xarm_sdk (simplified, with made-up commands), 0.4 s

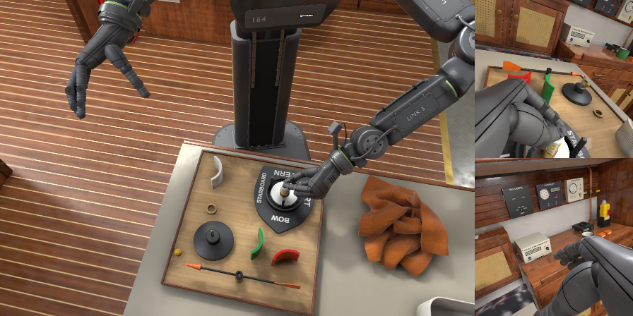R 484 -347 412, 74 22 -63, 35 -93 10, 81, tips 13 -10 103, 18 89 104, 3 90 105, -11 90 102, -24 88 86. L 489 -41 86, -29 -79 -54, -94 33 4, 0, tips 13 -34 104, 15 -43 106, 6 -37 54, -8 -35 48, -18 -34 43. Base. Camera 878 -192 842, -53 5 -85, 11 99 -1
right.set_servo_cartesian([483.5, -346.5, 411.9, 171.2, -50.1, 27.6])
right.set_gripper_position(850)
right.move_thumb(12.5, -10.4, 103.3)
right.move_index(17.8, 89.0, 104.3)
right.move_middle(3.3, 89.6, 105.3)
right.move_ring(-10.6, 89.9, 102.2)
right.move_little(-23.7, 87.8, 85.8)
left.set_servo_cartesian([489.2, -41.1, 86.2, 176.3, -57.2, -105.9])
left.set_gripper_position(0)
left.move_thumb(13.4, -34.2, 103.9)
left.move_index(14.9, -43.3, 105.6)
left.move_middle(5.7, -37.3, 53.9)
left.move_ring(-8.4, -35.3, 48.0)
left.move_little(-17.9, -34.2, 43.5)
base.move(0.0, 0.0, 0.0)

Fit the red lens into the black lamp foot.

right.set_servo_cartesian([483.5, -346.4, 411.6, 171.1, -50.1, 27.7])
left.set_servo_cartesian([493.1, -42.0, 96.8, 176.7, -55.9, -104.7])
left.move_thumb(12.4, -37.4, 102.0)
left.move_index(14.9, -40.0, 104.5)
left.move_middle(5.7, -37.3, 56.4)
left.move_ring(-8.4, -35.1, 49.8)
left.move_little(-17.7, -34.0, 45.3)
